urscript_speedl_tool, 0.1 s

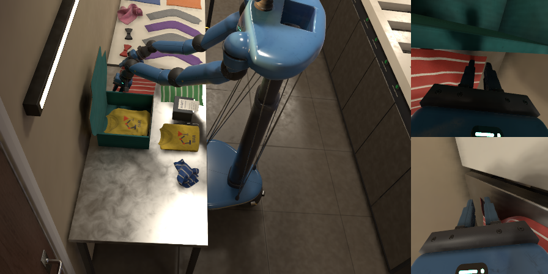R -289 1617 1743, -76 61 -22, 61 79 8, 24. L -297 1616 1528, -40 92 0, -92 -40 -1, 24. Base. Camera 1653, 10 79 61, 99 -13 0

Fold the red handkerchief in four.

speedl(in_tool([0.039, -0.005, -0.013, -0.04, 0.03, 0.04]), a=5) # right
rq_move(190) # right
speedl(in_tool([0.000, 0.009, -0.027, 0.04, 0.01, 0.00]), a=5) # left
rq_move(190) # left
set_base([0.000, 0.000, 0.00])
